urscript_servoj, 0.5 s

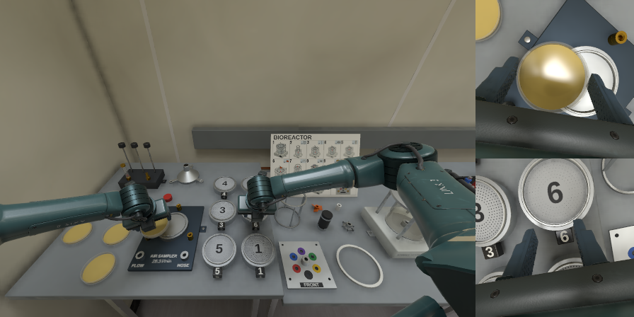R joints 80 48 -105 112 -130 73 96, 471 -218 72, 37 -14 -92, -35 -94 0, 45. L joints 87 25 -113 90 -120 61 85, 553 109 71, 42 4 -91, 10 -99 1, 85. Torso joints 488. Base. Camera 113 -30 574, 78 -28 -56, -34 -94 0
servoj([1.4023, 0.8332, -1.8374, 1.9615, -2.2630, 1.2699, 1.6702]) # right
rq_move(150) # right
servoj([1.5269, 0.4382, -1.9702, 1.5784, -2.0919, 1.0575, 1.4763]) # left
rq_move(57) # left
set_torso([0.488])
set_base([0.000, 0.000, 0.0000])

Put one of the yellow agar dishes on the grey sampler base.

servoj([1.3890, 0.8394, -1.8436, 1.9719, -2.2830, 1.2660, 1.6831]) # right
servoj([1.4880, 0.3126, -1.9396, 1.4706, -2.0742, 1.0768, 1.4862]) # left
rq_move(62) # left
